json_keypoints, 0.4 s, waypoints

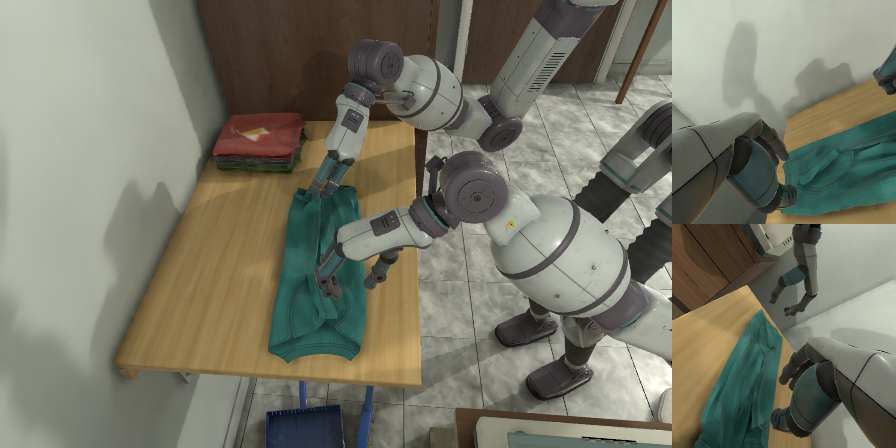R 662 -182 888, 45 -15 -88, 51 85 12, 42, tips 21 27 153, 30 89 155, 6 90 155. L 700 83 893, 26 -3 -96, -96 11 -26, 42, tips 21 -27 153, 30 -89 155, 6 -89 154. Base. Camera 827 501 1491, -17 -67 -72, -94 32 -7
{"right": {"points": [607.9, -163.2, 994.0, 646.0, -207.8, 884.8, 677.9, -155.2, 892.0], "thumb": [21.0, 27.1, 153.3], "index": [29.7, 89.0, 154.7], "middle": [5.7, 89.7, 154.7]}, "left": {"points": [668.9, 86.3, 1009.1, 670.6, 86.1, 885.2, 730.1, 79.5, 901.5], "thumb": [21.0, -26.7, 153.2], "index": [29.7, -89.0, 154.6], "middle": [5.9, -89.4, 154.2]}, "base": [0.0, 0.0, 0.000]}

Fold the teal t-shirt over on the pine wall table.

{"right": {"points": [613.6, -165.4, 992.2, 654.3, -205.5, 883.6, 680.8, -161.7, 889.6], "thumb": [21.0, 34.2, 153.3], "index": [29.7, 82.5, 154.7], "middle": [5.7, 83.2, 154.7]}, "left": {"points": [680.4, 81.8, 1010.0, 683.1, 81.1, 887.3, 733.7, 76.2, 899.5], "thumb": [21.0, -33.4, 153.2], "index": [29.7, -82.5, 154.6], "middle": [5.8, -83.4, 154.2]}, "base": [-0.2, 0.1, 0.000]}
